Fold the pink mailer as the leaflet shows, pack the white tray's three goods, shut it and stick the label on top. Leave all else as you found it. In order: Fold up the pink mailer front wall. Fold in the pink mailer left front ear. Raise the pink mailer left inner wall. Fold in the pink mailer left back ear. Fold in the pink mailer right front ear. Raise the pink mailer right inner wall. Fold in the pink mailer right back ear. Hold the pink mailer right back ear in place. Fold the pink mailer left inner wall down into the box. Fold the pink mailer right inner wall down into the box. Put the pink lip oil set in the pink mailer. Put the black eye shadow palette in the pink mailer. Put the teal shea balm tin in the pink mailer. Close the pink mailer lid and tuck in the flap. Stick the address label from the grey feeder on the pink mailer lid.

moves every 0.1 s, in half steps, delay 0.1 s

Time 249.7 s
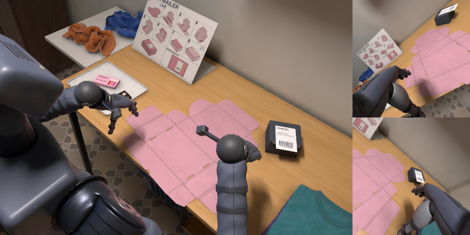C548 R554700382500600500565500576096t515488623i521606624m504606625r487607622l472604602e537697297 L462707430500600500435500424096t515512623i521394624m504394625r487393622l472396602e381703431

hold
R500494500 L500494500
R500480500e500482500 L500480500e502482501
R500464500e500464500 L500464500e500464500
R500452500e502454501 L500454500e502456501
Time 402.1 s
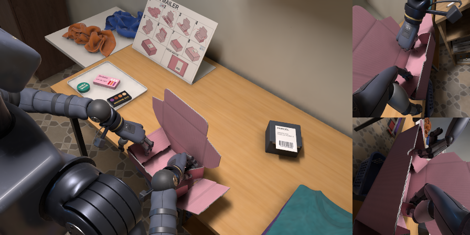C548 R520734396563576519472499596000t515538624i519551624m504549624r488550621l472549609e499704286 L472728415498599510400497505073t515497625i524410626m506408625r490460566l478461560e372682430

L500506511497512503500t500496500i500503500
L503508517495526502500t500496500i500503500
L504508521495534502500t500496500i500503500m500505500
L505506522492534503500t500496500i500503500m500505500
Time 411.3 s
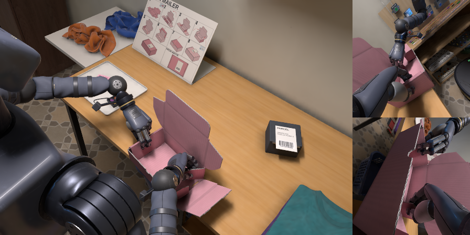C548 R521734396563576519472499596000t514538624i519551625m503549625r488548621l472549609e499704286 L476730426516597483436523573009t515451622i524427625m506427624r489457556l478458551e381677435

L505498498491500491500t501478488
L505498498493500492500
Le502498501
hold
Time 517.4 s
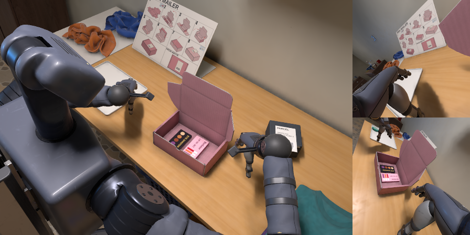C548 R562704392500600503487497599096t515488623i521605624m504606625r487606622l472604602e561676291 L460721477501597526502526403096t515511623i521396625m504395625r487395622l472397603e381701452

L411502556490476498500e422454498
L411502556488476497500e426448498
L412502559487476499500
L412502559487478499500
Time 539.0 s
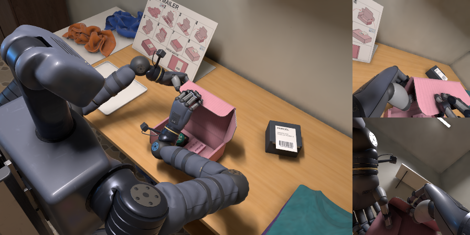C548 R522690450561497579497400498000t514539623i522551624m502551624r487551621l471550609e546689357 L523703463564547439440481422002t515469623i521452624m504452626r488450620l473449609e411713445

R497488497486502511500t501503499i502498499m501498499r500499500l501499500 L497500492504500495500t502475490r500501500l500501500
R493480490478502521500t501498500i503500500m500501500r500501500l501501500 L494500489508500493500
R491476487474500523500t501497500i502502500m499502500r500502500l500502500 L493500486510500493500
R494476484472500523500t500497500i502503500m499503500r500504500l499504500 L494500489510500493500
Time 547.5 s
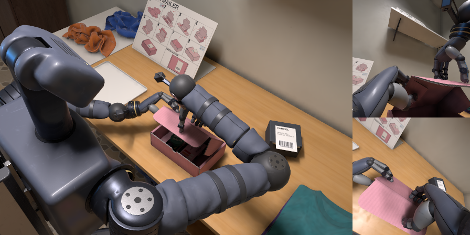C548 R518696419486598485566521572054t515512625i521581625m504581625r488582621l473584609e562657349 L508707446591527469459572444002t515470623i521453624m505453625r489453619l473451608e377703448

L496514500500500504500t500500501i499500500m500501500r500500501
L494514499499502506500t500501500i500498500m499499500r500498500l500498500
L493512501497502507500t500502500i500497500m500498500r500497500l500497500
L492508503498502505500t500503499i501495500m500496499r500497499
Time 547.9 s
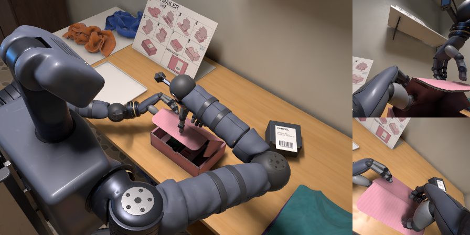C548 R518697419486598485566521572054t515512625i521581625m504581625r488582621l473584609e562657349 L507709445590530468457570444008t516472623i520450625m503450626r488449620l473449608e376702448

L490508502498502505500t499507500i500488500m500491500r500491500l499488501
L488506501498502505500t499515500i500480500m500479498r499478501l499478500
L487506501498502505500t499525500i500468499m501469498r499473500l501468500
L486506502498502505500t500532499i500467498m501460494r500464498l500473500
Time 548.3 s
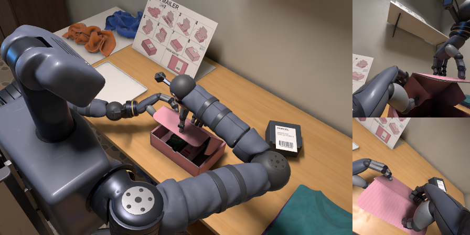C548 R518697419486598485566521572054t515512625i521581625m504581625r488582621l473584609e562657349 L505710445588532466453568444034t515483623i521434625m503434626r488434621l472433609e375700449

L485504504t500519500i500480500m501479499r500480500l500483499
L481504507498502504500t500505501i500494501m501494501r500491501l500495500
L477504512498502505500t500494501m500505502r500502501
L475500517498502504500t500492501l501500500
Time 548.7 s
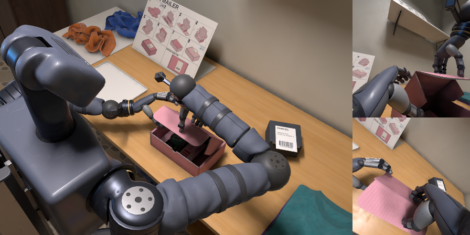C548 R518696419486598485566521572054t515512625i521581625m504582625r488582621l473584609e562657349 L501711447587535464450565443080t514504624i521410625m504409625r487409622l472410609e371695452

L474498523500504504500t501492500i500501500l500498499
L473492545507514508500t500494500
L473484565517522512500l499497499
L480484570520526513500
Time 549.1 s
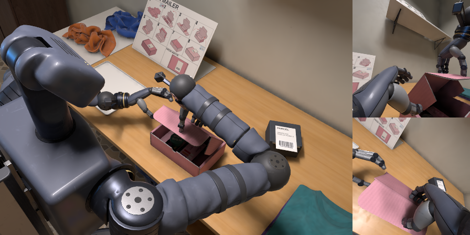C548 R518696419486598485566521572055t515512625i521581625m504582625r488582621l473584609e562657349 L496710454582540459444565449071t515496625i521411625m504410625r488410621l473412609e369686457

L491486564520528513500
Rm501499501 L513488554520528513500
L532490545520528513500
L546492538519528515500
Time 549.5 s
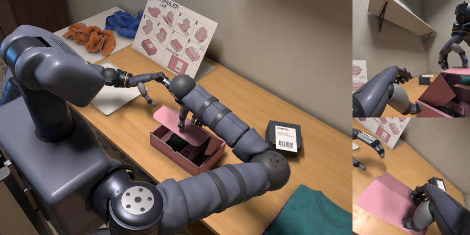C548 R518696419486598485566521572055t515512625i521581625m504582626r488582621l473584609e562657349 L496708468566556450427564476070t515496625i521411625m504410625r488410621l473411609e377668468

Rm500498500 L553492533519528515500
L558496526520528513500
L559500520521526512500
L559504509521526512500
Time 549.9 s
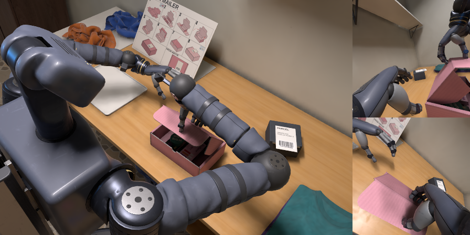C548 R518696419486598485566521572054t515512625i521581625m504582626r488582621l473584609e562657349 L508708474549570448419558502070t515496625i521411625m504410625r488410621l473411609e397663475

L560508498520528513500
Rm500498499 L560514483520528513500
L559522467522526514500
L559532452522526514500
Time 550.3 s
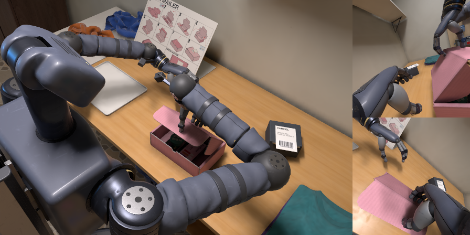C548 R518697419486598485566521572054t515512625i521581625m504581625r488582621l473584609e562657349 L520712471530582451416547527070t515496625i521411625m504410625r488410621l473411609e418660475

Rm500499500 L560536439521528512500
L560538435521528512500
L560540435521526512500
L553540436517522510500
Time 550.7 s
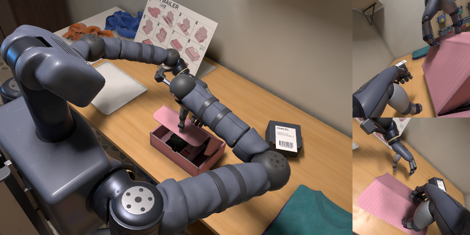C548 R518697419486598485566521572054t515512625i521581625m504581625r488582621l473584609e562657349 L532721458512591460420533551070t515496625i521411625m504410625r488410621l473411609e439660470

Rm499500500 L540538439514518508500
L522534451508510506500
L509530460504504502500
L502528466
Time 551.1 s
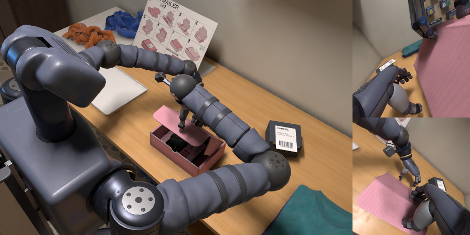C548 R518697419486598485566521572054t515512625i521581625m503581625r488582621l473584609e562657349 L538728447505594466424526560070t515496625i521411625m504410625r488410621l473411609e448662464

Rm501500500 L501526470
L500516480
hold
hold
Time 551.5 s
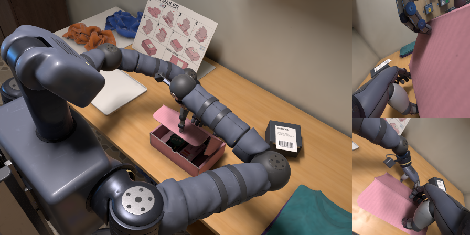C548 R518697419486598485566521572054t515512625i521581625m504581625r488582621l473584609e562657349 L538732442505594466424526560070t514496625i521411625m504410625r488410621l473411609e448664464

hold
R497510497509498491500 L499500502500498500500
R496520494520498480500 L498500504500496500500i501500500
R495524491525498478500
R496526494525496478500
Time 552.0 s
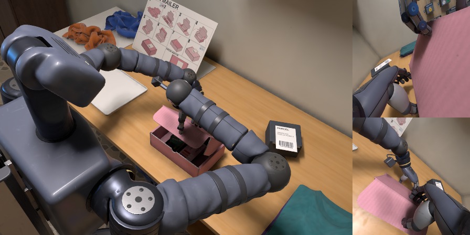C548 R518699419495600494566508574055t515512625i521581625m504581625r488582621l473584609e563659347 L538732443505594466423526558070t514495625i521411625m504410625r488410621l473411609e448663464

R499532497525498478500
R502540501522500481500
R511546509512500488500
R517548516e498518495
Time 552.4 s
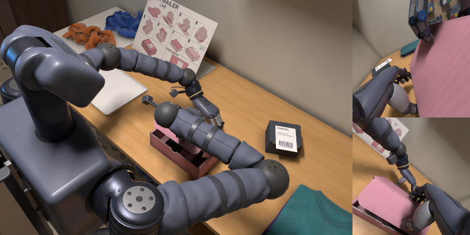C548 R518705419508599509565488575056t515511625i521581625m504581625r488582621l473584609e563663346 L538732443506594466423526558070t514495625i521411625m504410625r488410621l473411609e448663464

R512540512503500497500t499503499e497514497 Lt501500500
R502530501507500494500t500506500i500498500m500499500r500494500l500494500
R496522494510500492500t500510500i500496500m500498500
R495520491510500492500 Li499500500
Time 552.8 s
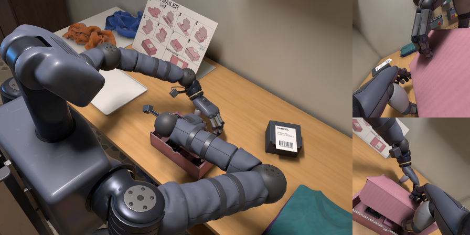C548 R520713421512598513564483574059t515508624i521581625m504581625r488581621l473583609e562667346 L538732443506594466423526558070t514495625i521411625m504410625r488410621l473411609e448663464

R494520493507500494500
R494520493504500495500m500497500r500499500 Lt502500500
R495520491503500497500 L500500500
R495518491m500496500 Li501500500
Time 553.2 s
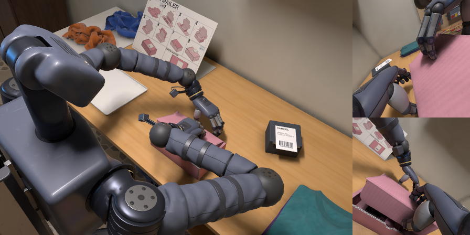C548 R519716419517596520563473573057t515510625i521581625m504582625r488577622l473578609e561670345 L538732443506594466423526559070t514495624i520411625m504410625r488410621l473411609e448663464

hold
R499508497
Lt502501499
hold
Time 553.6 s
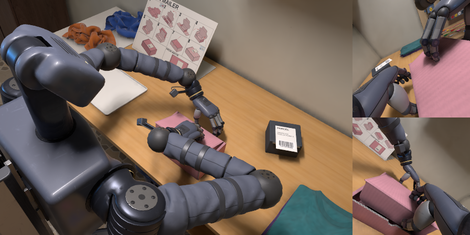C548 R518717419518596521563472573058t515510625i521581625m504583625r488578622l473578609e561671345 L538732443506594466423526559070t515495624i521411625m504410625r488410621l473411609e448663464

Rt500506500i500497500m500496500r500499500 Lt502503500i500498500m500498500r500498500l499496499
R499506497490500507500t500502500i500499500m500499500 Lt502503500i500497500
R499510497483500512500t500499500i500501500m500501500r500501500l500501500 Lt502503500
R499512497479502517500e502492501 Lt502503500i500499500
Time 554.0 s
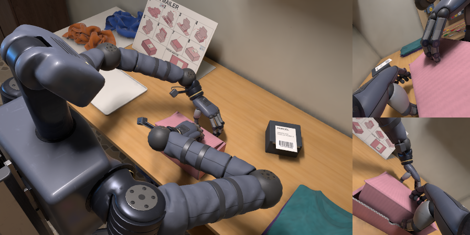C548 R518718418515597518563477574061t515508625i521582625m504584625r488578622l473578609e561671345 L538732443506594466423526559073t515497624i521409625m504409625r487409621l472407608e448663464

R501512498478502519500t500502500i500499500r500504500l500505500e503492499
R501512498478500519500t500507500i500497500m500498500r500506500l500505500e503492497
R501512498481500518500t501510500i500494500m500497500r500501500
R500512500482500516500t501511500m500496500r500496500l500497500
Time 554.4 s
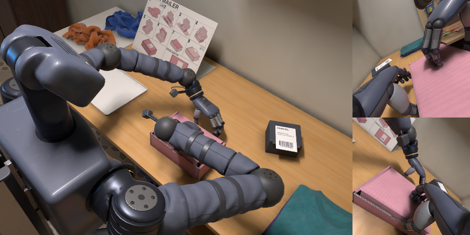C548 R517720418502600502565497576060t515509625i521582625m505585625r488582622l473583609e562669345 L538732443506594466423526559074t515498624i521409625m504409625r487409621l472407608e448663464

R500514500483500514500t501511499i499493500
R502512501489500510500t500506499i499494500m499496500r500494500l500494500 Lt502502501
R500512500492500507500t499494500i500503500m499500500r500504500l500504500 Lt501501501
R499510497t499491500i500507500m500503500r500507500l500505500 L503498503
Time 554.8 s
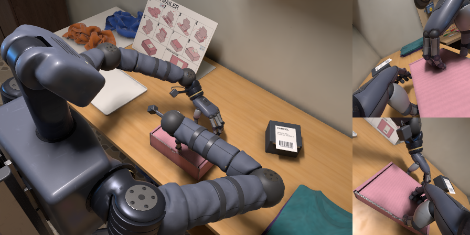C548 R517722418494600493565509575046t516518624i521577625m504580625r488577622l473579609e562670345 L538732443505594466423526559076t516499625i521409625m504409625r487409621l472407608e448663464

R499508497497500503500i500508500 L507494508
R500508500497500501500i500508500l500503500 L512488512t500499500
Ri500508500 L514482517t499498499
Ri501508500m500502501 L511488514
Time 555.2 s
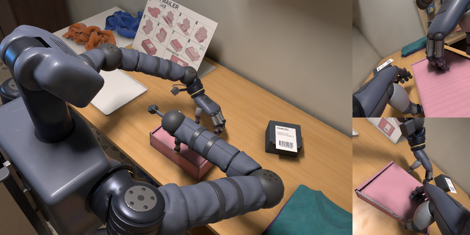C548 R517722417494600493565509575056t515511624i520580625m504583625r488584622l473586609e561670345 L540729445506594466423526559075t516498625i521409625m504409625r487409621l472407608e450663463

Ri501509500
Ri501510500 Lt499500500
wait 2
Rm500502501
hold
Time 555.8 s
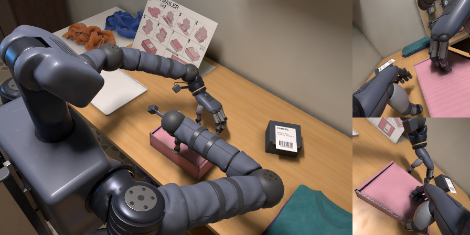C548 R517722417494600493565509575058t515510624i521584625m504583625r488584622l473586609e561670345 L541729446506594466423526559074t515498624i521409625m504409625r487409621l472407608e450663463

Ri500507500 L503502503
Rm500503500
hold
hold
R517484506500498500500t500506500i500493500m500492500r500492500l500492500 L494462513t500495500i500505500m500505500r500506500l501508501
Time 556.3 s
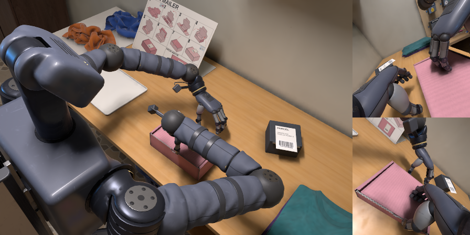C548 R517722417494600493565509575059t515510624i521584625m504584625r488584622l473586609e561670345 L541729446506594466423526559074t515498624i521409625m504409625r487409621l472407608e451663463

R535462509505496498500i500489500m500489500r500490500l500490500 L483424523502500501500
R566454505516492494500i500488500r500495500l500496500 L464422527513502501500t500495500i500505500m500505500l500508501e455420532
R589462492526488490500t500504500i500495500m500495500r500496500l500497500e533472403 L443442520523504504500t500495500i500505500m500505500r500505500l499506500
R600472483532484488500t500503500i500498500l500498500e528480379 L432464515529504504500t500495500i500505500m500505500r500505500l500506500
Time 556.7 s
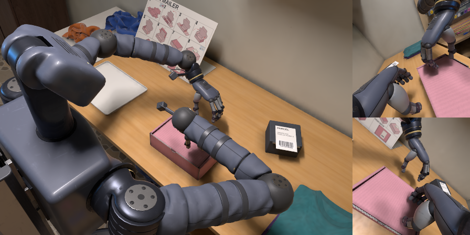C548 R530714419498600504561498580043t515516624i521574625m504574625r488576622l473578609e567665333 L533715452504597474424520561062t515492624i521415625m504415625r488415621l473417609e442648469

R601480480534482487500t500504500e515490373 L432486509531504503500i500505500m500505500r500505500l500505500
R599486481534484487500t500502500m500499500e506494375 L455498506521504503500t500496500i500505500m500505500r500505500l500506500
R597490480534484487500t501511498i500494499m500497499 Lt500496500i500505500m500505500r500505500l500506500
R597490480534484487500t500503500i500499500m500499500 Lt500496500i500505500m500505500r500505500l500506500
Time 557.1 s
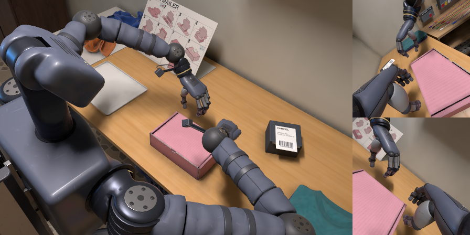C548 R552710415506595529549472583036t515521624i521572625m504572625r488574622l473576609e568663306 L523713454502599489425509565051t515487624i521421625m504421625r488422621l473424609e434638472

R599490479532484488500t500499500i500501500m500501500 Lt500496500i500505500m500504500r500505500l500506500
R597490480532484488500 Lt500496500i500505500m500504500r500505500l500505500
R594494481534484487500 Lt500496500i500505500m500504500r500505500l500505500
R586500484532484488500 Lt500495500i500505500m500504500r500505500l500505500
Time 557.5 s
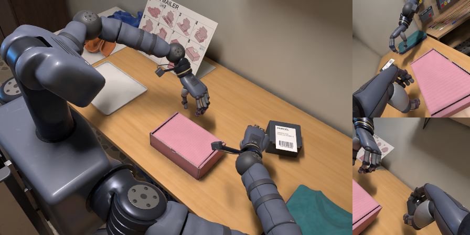C548 R571708412510587549537451579037t515521624i521573625m504573625r488574622l473576609e565663292 L524713454502599489425509565042t515483624i521426625m504425625r488427621l473430609e434639472

R576508486526486490500 Lt500495500i500505500m500504500r500505500l500505500
R571512488524486491500 Lt500495500i500505500m500504500r500505500l500505500
R570520490524488491500 Lt500495500i500505500m500504500r500505500l500505500
R573524489524488491500 Lt500495500i500505500m500504500r500505500l500505500
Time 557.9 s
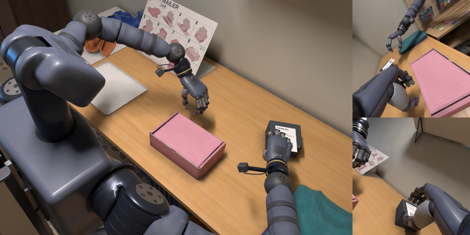C548 R590710410509573568522432570038t515520624i521573625m504573625r488574622l473576609e559677286 L524713454502599489425509565029t515476624i521433625m504431625r488434621l473437609e434639472

R578528487526488490500 Lt500495500i500505500m500504500r500505500l500505500
R589530487529488489500 Lt500495500i500505500m500504500r500505500l500505500
R570528490523490493500 Lt500495500i500505500m500504500r500505500l500505500
R532512497 Lt500495500i500505500m500504500r500505500l500505500
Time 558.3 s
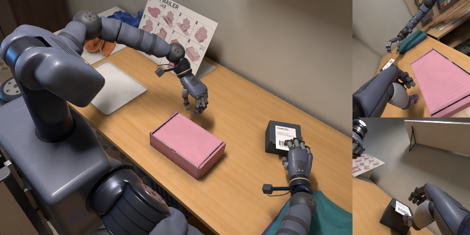C548 R607716407507558581512419557038t515520624i521573625m504573625r488574622l473576609e554692295 L524713454502599489425509565018t515471624i521439625m504436625r488440621l473443609e434639472

R506500501503500497500 Lt500495500i500505500m500504500r500505500
R498498499501500498500 Lt500495500i500505500m500504500r500505500
Lt500495500i500505500m500504500r500505500
Lt499495500i500506500m500504500r500504500
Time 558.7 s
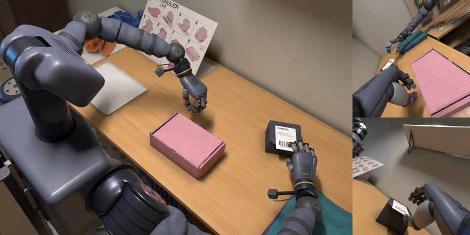C548 R608716407507557582511418556038t515520624i521573625m504573625r488574622l473576609e554693296 L524713454502599489425509565007t516465625i521445626m504441625r488446622l473447609e434639472

Lt499495500m500504500r500503500
Lt500495500m500504501
R497496501 L498498499t500495499m500504500
Lt500496500m500505500
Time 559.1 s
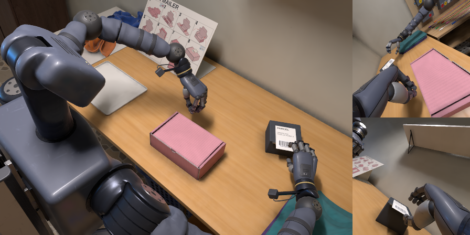C548 R608717407507557582511418556038t515520624i521573625m504573625r488574622l473576609e554693296 L524713454502599489425509565000t515460625i521449626m504445626r488449622l473447609e434639472

R498500499 Lt501490497i500506498m500502499
Lt502487496i499508497m500502499
Lt501496499i500503499m500499500
Lt501496499i499503499
hold
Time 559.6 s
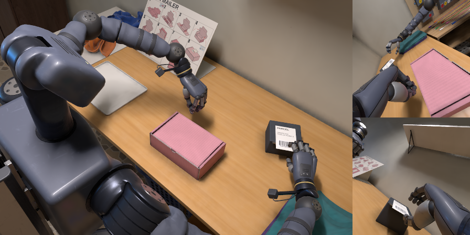C548 R608716407507557582511418556038t515520624i521573625m504573625r488574622l473576609e554693296 L524713454502599489425509565000t514457624i521448626m504447625r488449622l473447609e434639472

hold
Lt501497499
Li500504499
hold
hold
Li500503499
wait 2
Lt501497498i500502499
hold
Lt501496498
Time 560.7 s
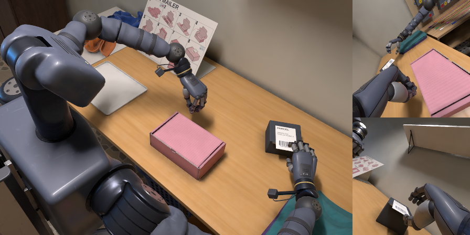C548 R608716407507557582511418556038t515520624i521573625m504573625r488574622l473576609e554693296 L524713454502599489425509565000t514459624i521451625m504447625r488449622l473447609e434639472

hold
R499502502t500503500i500497500m500496500r500495500l500496500
R503518508t500504500i500496500
R504534515m500496500r500495500l500496500
R505540522t500503500i500496500m500495500r500495500l500496500
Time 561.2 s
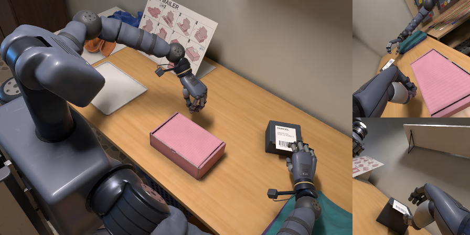C548 R608719408507557582511418556032t515523624i521570625m504570625r488570622l473572609e554695299 L524713454502599489425509565000t514460624i521451625m504447625r488449622l473447609e434639472

R505532524t500503500i500496500r500495500l500495500 Li500499500
R505520524i500496500m500495500r500495500l500495500
R505510524t500503500i500496500m500495500r500495500l500495500
R505502522t500503500i500496500m500495500r500495500l500495500 Lt501496499
